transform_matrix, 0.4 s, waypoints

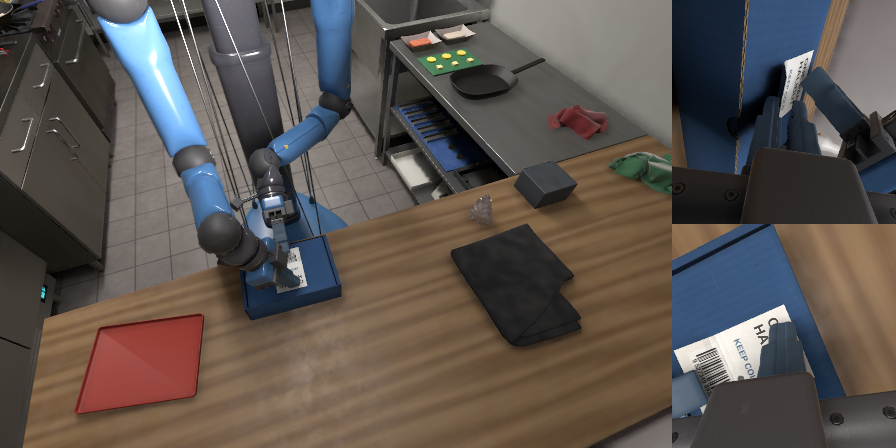R 550 -54 861, 16 45 -88, 95 -32 1, 0. L 462 -51 863, 89 -8 -45, 45 -3 89, 10. Base. Camera 920 -63 1553, -57 18 -80, 34 94 -3
right matrix: 0.278 0.948 0.155 0.550 0.836 -0.318 0.448 -0.054 0.474 0.005 -0.880 0.861; gripper: 0.000
left matrix: 0.086 0.449 0.889 0.462 0.996 -0.034 -0.079 -0.051 -0.005 0.893 -0.451 0.863; gripper: 0.010
base: 0.000 0.000 0.000

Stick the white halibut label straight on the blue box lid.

right matrix: 0.280 0.948 0.151 0.550 0.837 -0.318 0.445 -0.055 0.470 0.002 -0.882 0.858
left matrix: 0.239 0.439 0.866 0.426 0.971 -0.104 -0.215 -0.043 -0.004 0.892 -0.451 0.863
